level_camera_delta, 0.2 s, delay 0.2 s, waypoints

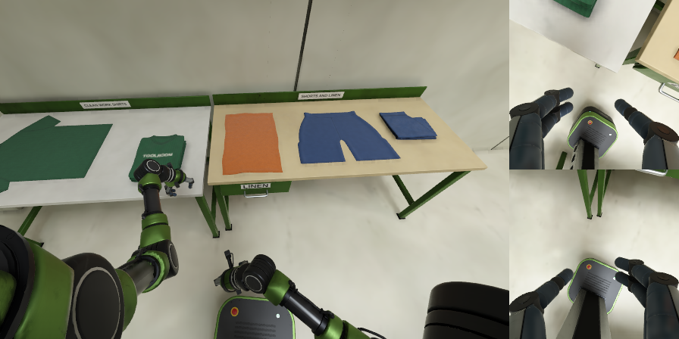R -82 829 149, -14 94 31, 91 0 42, 59, tips 0 -39 146, 12 38 147, -12 38 147. L -347 830 510, -6 99 13, 91 0 42, 59, tips 0 39 146, 12 -38 147, -12 -38 147. Base. Head 4 53. Camera 1794, 0 80 60, 100 0 0

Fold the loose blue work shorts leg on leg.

R500500500501499499501t500500499i500500501m500500501 L500500500501501501501t500500500i500500500m500500500 B502499499
